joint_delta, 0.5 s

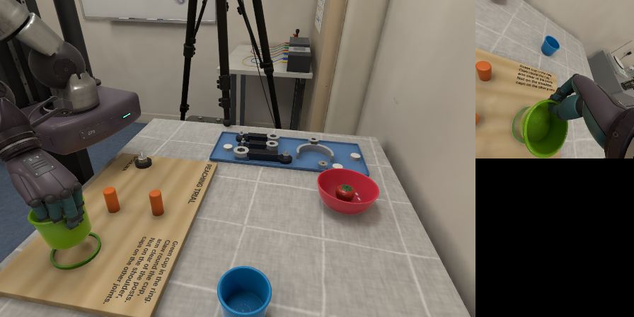R joints 111 35 59 135 18 3 -73, 314 -232 129, 1 1 -100, 99 -14 1, 0, tips 15 39 124, 23 49 125, 4 49 125, -10 43 56, -22 42 51. Torso joints 644. Base. Camera 743 -465 498, -35 78 -52, 91 42 1

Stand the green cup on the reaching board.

R481509480500495486498500t500527487i496486493m501489493r500500500l500500500
